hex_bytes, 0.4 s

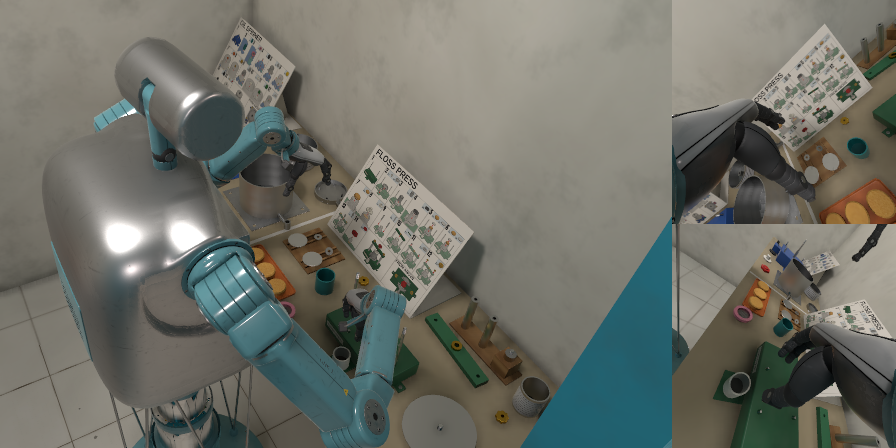R 151 1116 858, 0 100 0, -24 0 97, 56, tips 15 11 124, 24 82 125, 6 82 126. L 19 945 1152, -1 100 -1, -84 -2 -55, 96, tips 15 12 123, 23 -106 124, 6 -106 125. Base. Camera 1264, 7 68 73, 100 -10 0

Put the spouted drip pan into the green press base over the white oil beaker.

6BD88445F7FC800B936928008008008008008008008008008067FA805800800800000800800800800800800800800800800800800
